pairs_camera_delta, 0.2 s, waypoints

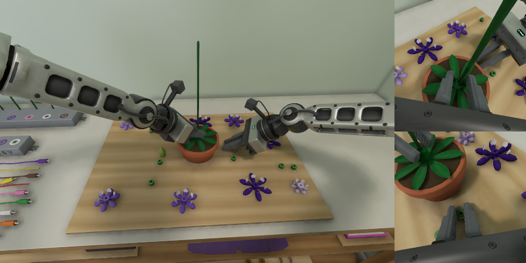R 97 42 601, -71 36 61, 29 -64 71, 14. L 0 -1 550, 58 19 79, 62 53 -58, 23. Base. Head -11 42. Camera 461, 0 -74 -67

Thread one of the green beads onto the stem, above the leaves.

R: position x=+1 y=-5 z=-4 rotation rx=-0.3 ry=+0.0 rz=+0.0 grip=-2 | L: position x=-5 y=+1 z=-3 rotation rx=+0.0 ry=+0.4 rz=+0.2 | base forward=+0 left=+0 turn_left=+0.0
